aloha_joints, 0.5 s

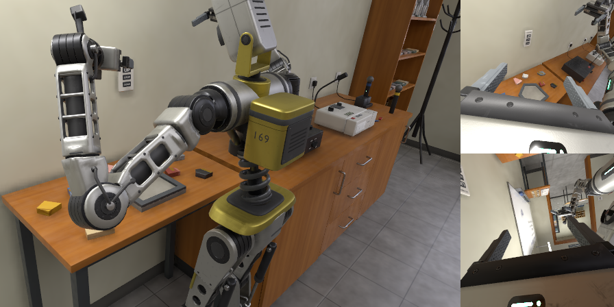R joints 84 58 -32 91 -43 91 -32, 389 -206 1375, 4 92 -39, -100 3 -3, 110. L joints -16 63 77 130 -49 79 -10, 276 294 1309, 61 -75 -27, -77 -63 1, 110. Torso joints 473. Base. Camera -482 823 1502, 52 -75 -41, -79 -60 11
[-0.286, 1.099, 1.352, 2.268, -0.848, 1.375, -0.182, 1.00, 1.475, 1.009, -0.563, 1.594, -0.744, 1.583, -0.559, 1.00, 0.473, 0.000, 0.000, 0.000]

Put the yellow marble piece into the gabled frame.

[-0.284, 1.098, 1.358, 2.271, -0.846, 1.378, -0.177, 1.00, 1.473, 1.014, -0.560, 1.599, -0.741, 1.581, -0.558, 1.00, 0.473, 0.048, 0.001, 0.025]
